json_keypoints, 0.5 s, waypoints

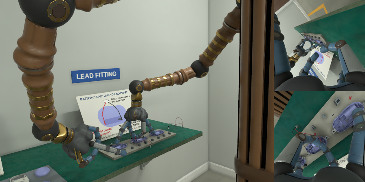R 543 96 889, 1 5 -100, 100 -2 1, 0, tips 0 -8 162, 131 0 169, 0 9 163, -136 0 166. L 453 395 948, 24 -80 -55, -16 52 -84, 12, tips 0 16 163, 146 -1 158, 0 -16 163, -146 0 158. Base. Camera -320 846 1302, 74 -66 -13, -67 -74 -4
{"right": {"points": [541.9, 89.4, 1008.4, 532.8, 95.9, 888.5, 552.8, 95.4, 888.6], "thumb": [0.0, -7.9, 162.3], "index": [130.6, -0.1, 168.9], "middle": [0.0, 9.4, 163.1], "ring": [-135.9, 0.0, 166.2]}, "left": {"points": [423.5, 490.7, 1013.5, 450.0, 403.3, 934.1, 455.3, 386.3, 961.2], "thumb": [0.0, 15.9, 163.1], "index": [145.7, -0.6, 157.8], "middle": [0.2, -16.2, 162.7], "ring": [-146.0, 0.0, 157.6]}, "base": [0.0, 0.0, 0.000]}

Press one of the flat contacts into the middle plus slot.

{"right": {"points": [541.5, 89.3, 997.9, 532.4, 95.6, 878.0, 552.4, 95.2, 878.1], "thumb": [0.0, -5.7, 160.3], "index": [130.1, -0.1, 169.3], "middle": [-0.1, 5.8, 160.5], "ring": [-137.2, 0.0, 165.5]}, "left": {"points": [423.7, 490.9, 1013.4, 450.1, 403.3, 934.0, 455.4, 386.4, 961.1], "thumb": [0.0, 15.8, 163.1], "index": [145.5, -0.5, 157.6], "middle": [0.2, -16.1, 162.8], "ring": [-146.1, 0.0, 157.8]}, "base": [0.1, 0.0, 0.000]}
